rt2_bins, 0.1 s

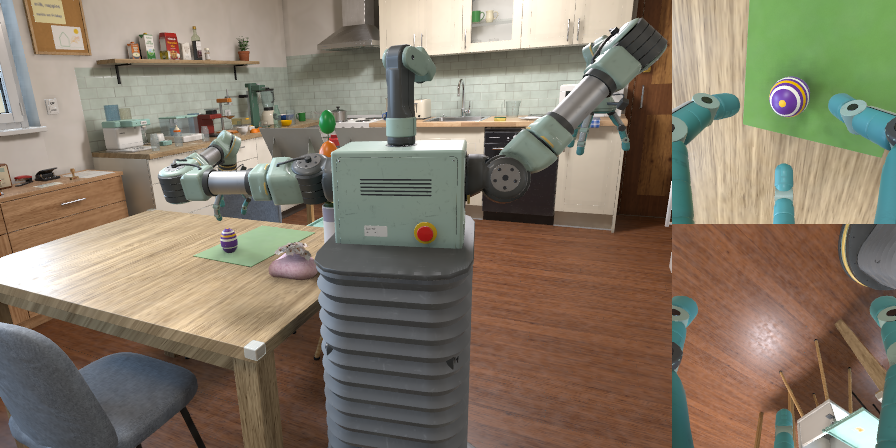R 425 -459 346, 0 0 -100, 0 100 0, 142, tips 0 -82 147, 71 41 147, -71 41 147. L 361 640 156, 23 22 -95, 39 -91 -12, 81, tips 0 49 146, 42 -24 147, -42 -24 147. Base. Camera -1021 -160 552, 92 28 -29, 28 -96 -5

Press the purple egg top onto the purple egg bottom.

0 128 128 128 128 128 128 0 128 128 128 128 128 128 128 128 128 126 124 131 128 128 128 108 128 128 128 128 128 128 128 128 128 128 128 128
